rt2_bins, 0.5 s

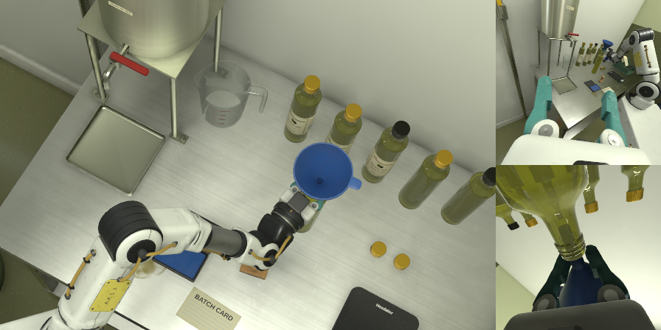R 245 -729 1197, 54 -84 5, 84 54 1, 20. L 453 125 1342, 9 -99 -14, -100 -9 1, 72. Camera -188 -330 2748, 30 -16 -94, -29 -95 7

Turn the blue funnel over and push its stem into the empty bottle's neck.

0 128 128 128 128 128 128 149 128 128 128 128 128 128 0
